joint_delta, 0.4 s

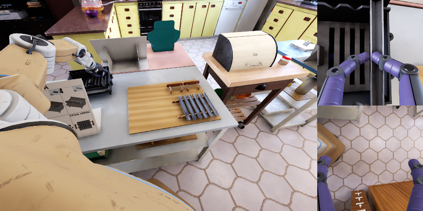R joints 37 127 15 137 -69 47 -162, 247 -376 434, 42 11 -90, 64 -74 21, 126, tips 0 -74 146, 0 74 147. L joints 90 67 -123 44 -34 11 -137, 442 757 120, 43 31 -85, 75 -64 16, 1, tips 0 10 144, 0 -8 145. Torso joints 544. Base. Head 34 49. Camera 81 45 611, 54 37 -75, 56 -83 0

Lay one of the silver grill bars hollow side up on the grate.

R502500499500499501500500 L579524498542436470470508t500503500i500496500 B500500500
